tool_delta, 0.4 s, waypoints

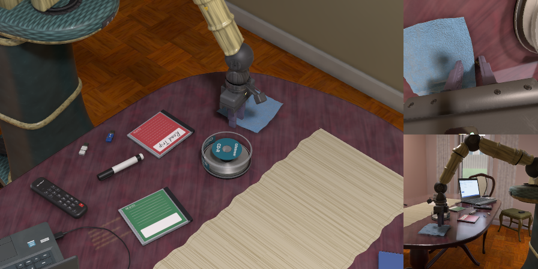R 98 1315 1382, 0 100 0, -56 0 -83, 31. Camera 1328, 0 71 71, 100 0 0

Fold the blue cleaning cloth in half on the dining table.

R500499503499500500494
